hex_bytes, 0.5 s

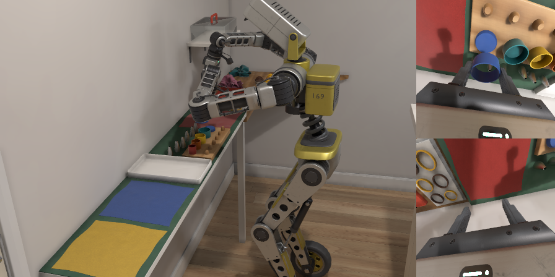R -27 674 2226, -25 96 8, -28 0 -96, 71. L -59 763 1994, -26 96 8, -28 0 -96, 59. Base. Camera 856, -2 40 92, 100 4 0

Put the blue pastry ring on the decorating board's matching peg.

80080080080080080059D99B79B8FE80080080080D800800800
